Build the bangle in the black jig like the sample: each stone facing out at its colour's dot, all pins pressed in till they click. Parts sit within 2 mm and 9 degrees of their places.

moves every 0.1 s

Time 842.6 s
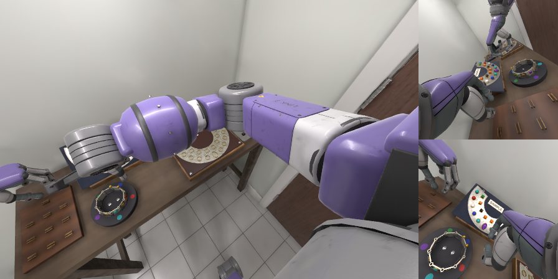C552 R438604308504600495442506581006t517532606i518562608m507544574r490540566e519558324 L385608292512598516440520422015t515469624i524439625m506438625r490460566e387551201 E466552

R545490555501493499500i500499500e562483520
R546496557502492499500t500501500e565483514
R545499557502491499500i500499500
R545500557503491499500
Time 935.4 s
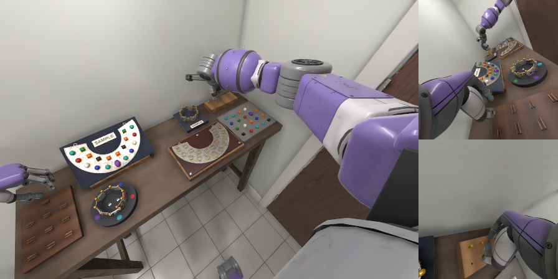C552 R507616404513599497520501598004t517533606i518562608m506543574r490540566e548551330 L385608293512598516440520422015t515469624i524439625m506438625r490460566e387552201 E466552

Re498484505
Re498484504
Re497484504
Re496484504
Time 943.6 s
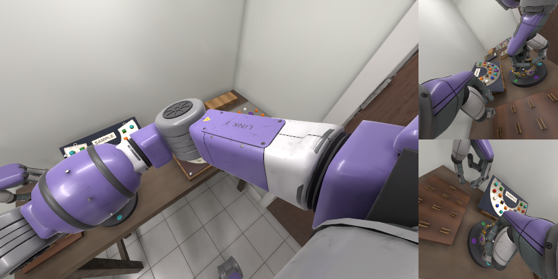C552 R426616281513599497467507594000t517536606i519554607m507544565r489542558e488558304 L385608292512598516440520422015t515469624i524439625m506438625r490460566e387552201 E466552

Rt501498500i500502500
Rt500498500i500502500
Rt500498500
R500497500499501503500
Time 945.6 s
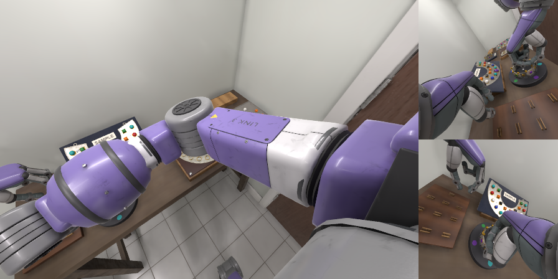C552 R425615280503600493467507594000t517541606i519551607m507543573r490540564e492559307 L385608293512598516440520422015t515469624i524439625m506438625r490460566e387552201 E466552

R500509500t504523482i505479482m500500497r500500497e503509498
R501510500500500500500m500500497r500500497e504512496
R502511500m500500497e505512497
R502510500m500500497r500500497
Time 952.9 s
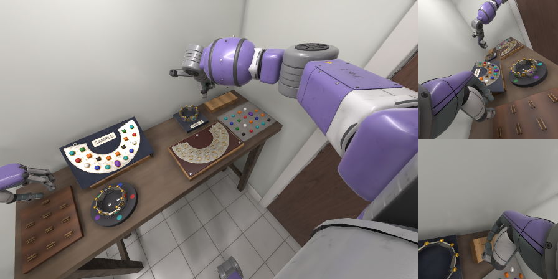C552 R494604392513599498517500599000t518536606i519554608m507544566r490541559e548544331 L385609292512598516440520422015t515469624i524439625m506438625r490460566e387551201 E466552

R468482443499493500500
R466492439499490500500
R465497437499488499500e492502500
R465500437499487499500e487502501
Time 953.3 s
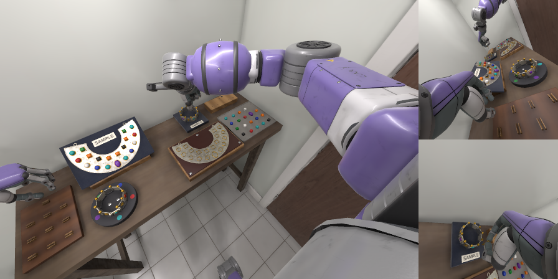C552 R481601368514599500503499600000t518536606i519554608m507544566r489542558e549543332 L385608293512598516440520422015t515469624i524439625m506438625r490460566e387552201 E466552

R464501437499486500500e482505500
R464502437499485500500e478506500
R465500438499484500500e474505499
R466501439499484499500e470506498
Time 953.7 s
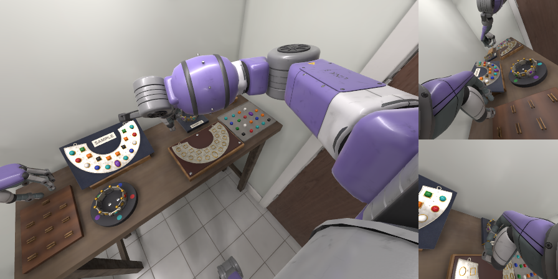C552 R467601343514599503482500598000t518536606i519554608m507544566r489542558e541545332 L385608292512598516440520422015t515469624i524439625m506438625r490460566e387552201 E466552

R465500438500484500500e466507496
R465501437500484500500e462508494
R465501438499484500500e459508491
R465500438499485500500e455507487
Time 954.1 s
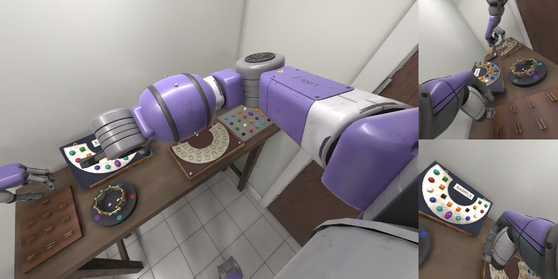C552 R453601318513599506460500592000t518536606i519554608m507544566r489542558e525548329 L385608292512598516440520422015t515469624i524439625m506438625r490460566e387551201 E466552

R466500439500487500500e453507483
R465502438500489500500e450508478
R464505437499490500500e448510472
R467511442499493500500t500504498i501497499e453512468
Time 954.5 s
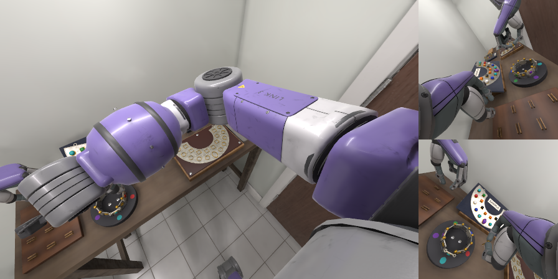C552 R439602293512599507447500585000t518536606i519554608m507544566r489542558e505551320 L385608292512598516440520422015t515469624i524439625m506438625r490460566e387551201 E466552

R473520451500496500500e462515468
R480522465500498501500
R490520482
R497512495
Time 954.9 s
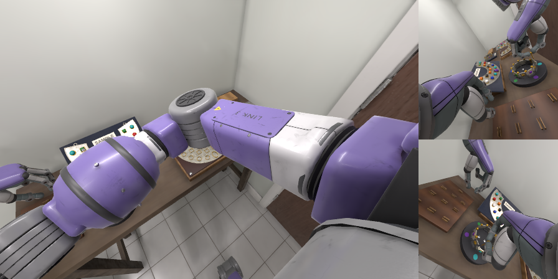C552 R432610281512599508445500583000t518537606i519554608m507544566r489542558e494557310 L385609293512598516440520422015t515469624i524439625m506438625r490460566e387552201 E466552

hold
R500501500
hold
hold
R500500501
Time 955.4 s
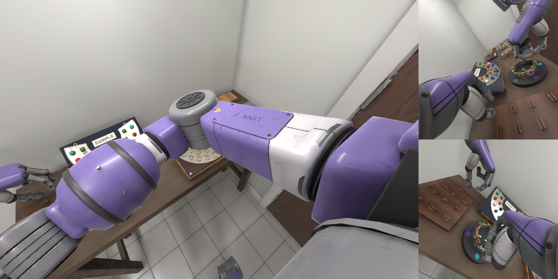C552 R432611281511599508444500583000t518537606i519554608m507544566r489542558e494558309 L385608293512598516440520422015t515469624i524439625m506438625r490460566e387552201 E466552

hold
hold
hold
R501500500502500500500
R502501499505500499500
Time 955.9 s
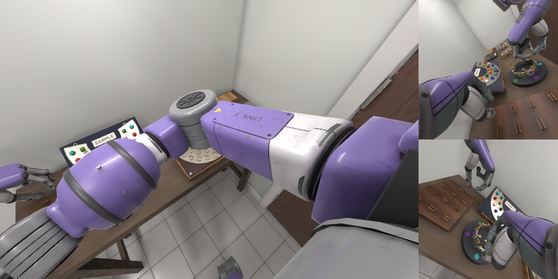C552 R432611281511599508445499583000t518537606i519554608m507544566r489542558e494557309 L385609292512598516440520422015t515469624i524439625m506438625r490460566e387552201 E466552

R502502499505500499500e498506495
R501504499503500500500
R501506500e503511497
R500506501e503509497
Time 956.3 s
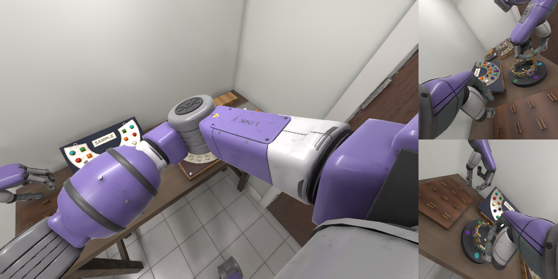C552 R432613281512598513444495583000t518537606i519554608m507544566r489542558e493560308 L385608292512598516440520422015t515469624i524439625m506438625r490460566e387551201 E466552

R498505502e503508497
R497505502e502506497
R498506501e502507498
R499506501e503508498
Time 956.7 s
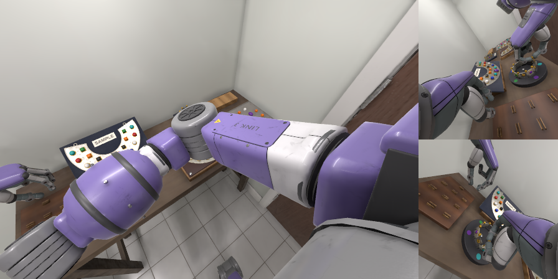C552 R431615281512598513444495583000t517537605i519554608m507544566r489542558e494563307 L385609293512598516440520422015t515469624i524439625m506438625r490460566e387552201 E466552

R500500500e500500500
hold
hold
hold
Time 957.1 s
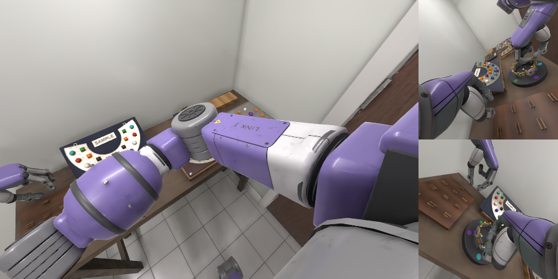C552 R432615281512598513444495583000t517537605i519554609m507544566r489542558e494563307 L385609293512598516440520422015t515469624i524439625m506438625r490460566e387552201 E466552

hold
Rt501502499m500501500
R500500501t501503499i500496497
Rt502504498i501494496m500501499r500501499
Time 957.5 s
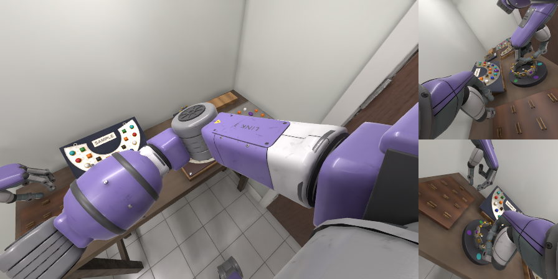C552 R432615281512598513444495583000t518537605i519554609m507544566r489542558e494563307 L385609293512598516440520422015t515469624i524439625m506438625r490460566e387552201 E466552

Rm500500498r500501498
R500502500t501505498i501495497m500500498
R500504500
R500506500e503507497
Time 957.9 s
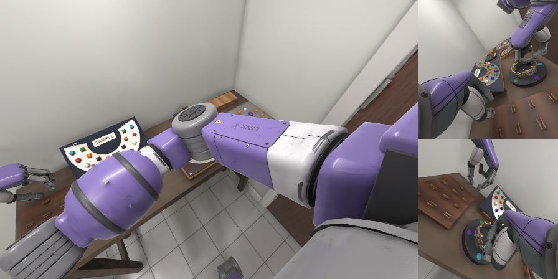C552 R432615281512598513444495583000t518537605i519554608m507545564r489543556e494563307 L385609293512598516440520422015t515469624i524439625m506438625r490460566e387552201 E466552

R500506500e503508497
hold
Rt501503500i500497499m500500499r500501499
Rt500503499i500497499
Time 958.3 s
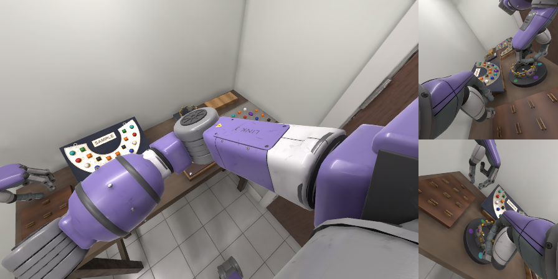C552 R432616281512598513444496583000t518538605i520551607m507545563r489543556e495565306 L385609293512598516440520422015t515469624i524439625m506438625r490460566e387552201 E466552

Rt500504498i500497498
Rt500506498i501496498
hold
Rt500503499i500498499
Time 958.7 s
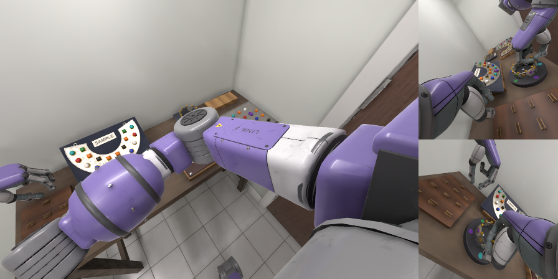C552 R432616281512598513444495583000t518538606i520551607m507545563r489544555e495565306 L385609293512598516440520422015t515469624i524439625m506438625r490460566e387552201 E466552

Rt500499500i499500500
Ri500501500
Rt500498500i500502500
Rt500497500i500503500
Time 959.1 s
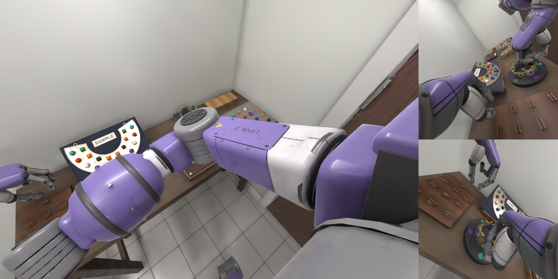C552 R432616281512598513444495583000t518536606i519552607m507545562r489544555e495565306 L385609293512598516440520422015t515469624i524439625m506438625r490460566e387552201 E466552

Rt500496501i499504500
Rt500496500
R500500500t500499500i499505500m500499503r500499503
Rt500501500m500499506r500498505
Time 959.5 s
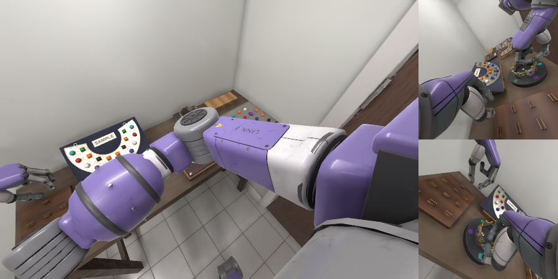C552 R432617281512598513445495583003t518532606i519556607m507544563r489543556e495565306 L385609293512598516440520422015t515469624i524439625m506438625r490460566e387552201 E466552

Rt500502500m500500507r501497506
R500499500497500501500m500500506r501498506
R500497501492500503500m500500502
R501496501488500505500m500500502r500500502
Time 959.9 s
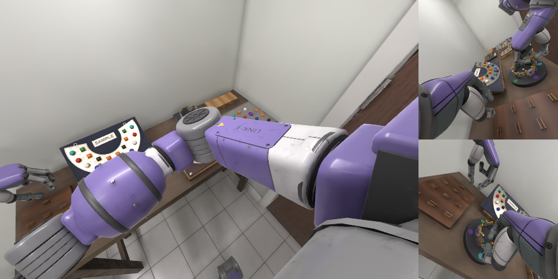C552 R432616281510599509445498583002t518534606i518559607m507544570r490540563e497566307 L385609293512598516440520422015t515469624i524439625m506438625r490460566e387552201 E466552

R501495501486500506500t500501500m500500502
R501496501489500505500
Rm500500502r500500501
hold
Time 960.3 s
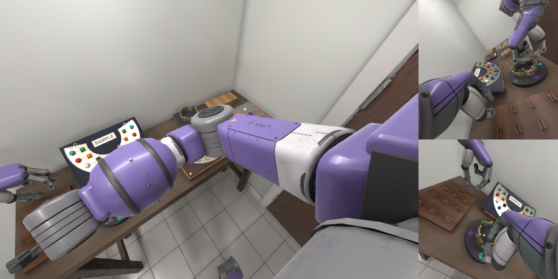C552 R432615281504600494444507583002t518535606i518559607m507543572r490540564e503567311 L385609293512598516440520422015t515469624i524439625m506438625r490460566e387552201 E466552

hold
hold
Rm500500501r500500501
hold
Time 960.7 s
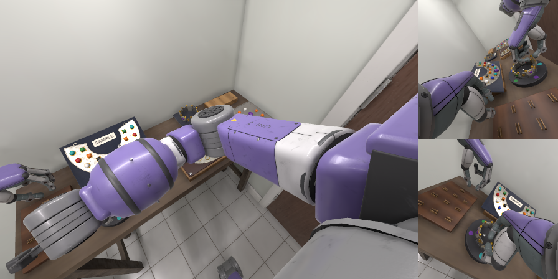C552 R432615281504600494444507583002t518535606i518559607m507543573r490540565e503567311 L385609293512598516440520422015t515469624i524439625m506438625r490460566e387552201 E466552

Rt500504500i501496500r500500501
hold
Rt500504500i501496500
Rt500498500i500496500
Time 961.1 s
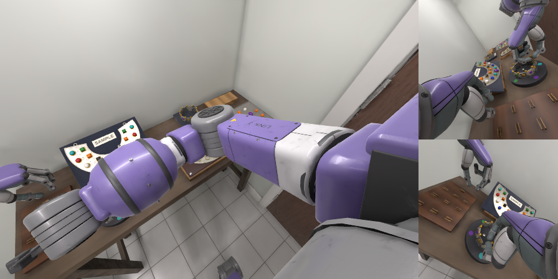C552 R432615281504600494444507583000t518538606i519555607m507543574r490540566e503567311 L385609293512598516440520422015t515469624i524439625m506438625r490460566e387552201 E466552

Rt500497500i500496500
Rt500500499i500498499
Rt501511494i502491494m500500498r500500498
Rt503520488i504485489m500500497r500500497
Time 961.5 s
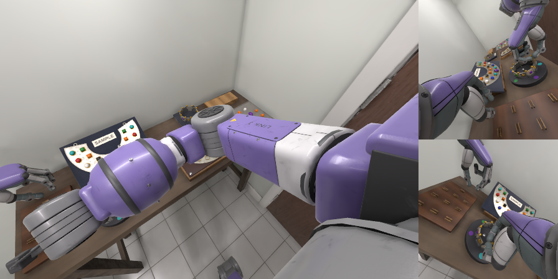C552 R432615281504600494444507583000t518538605i519551606m507543573r490540565e503567311 L385609293512598516440520422015t515469624i524439625m506438625r490460566e387552201 E466552

R500502499500501500500t503523485i504482486m500500497
R500504499t502517489i503486490m500500497r500500497
R500505499t502514492i503488493m500500497r500500497
R499504500t501512493i502489493m500500497
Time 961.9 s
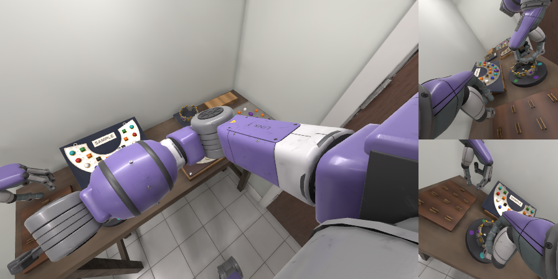C552 R432616281504600494445507583000t518541605i520551606m507544569r490541561e503568310 L385609293512598516440520422015t515469624i524439625m506438625r490460566e387552201 E466552

R499505500t502515491i503486491m500500497r500500497
R500506500t503518488i504484489m500500497
R501506499t503520486i504482487m500500497r500501497
R501507499t504522484i505480484m500500497
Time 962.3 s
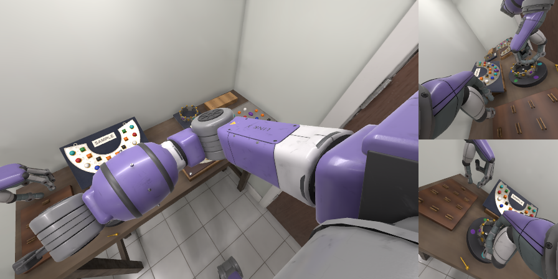C552 R432618281504600494445507583000t518541606i519550607m507544566r490541558e503569310 L385609293512598516440520422015t515469624i524439625m506438625r490460566e387552201 E466552

R501507499i505481485m500500497r500501497
R501509499t503517488i504485489m500500497
R502510500t502513492i503489493m500500497r500501498
Rt501508495i502494496m500501497r500501498
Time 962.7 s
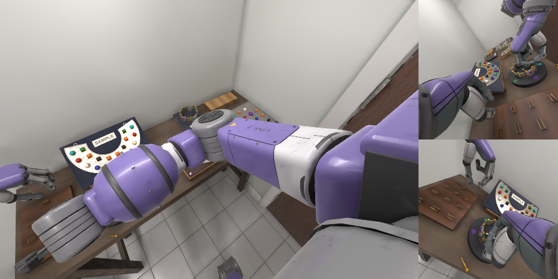C552 R431619281503600495445506583000t518540605i520550606m507544562r490542555e503569310 L385609293512598516440520422015t515469624i524439625m506438625r490460566e387552201 E466552

Rt500503498i501498499m500501497r500501498
Rt499500500i501501501m500502500r499502499
R502508500i500501502m499500503r500500502
R501505500t500500501m499499506r500499504
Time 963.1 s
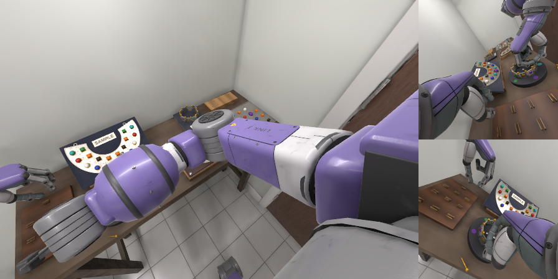C552 R431619281503600494445506583000t518540604i520551605m507545561r490544554e503569310 L385609293512598516440520422015t515469624i524439625m506438625r490460566e387552201 E466552

R500502499500500500500t500500501m500499506r500498505
R500496499r500499504
R500490499m500500502e497493503
R500483500m500500501
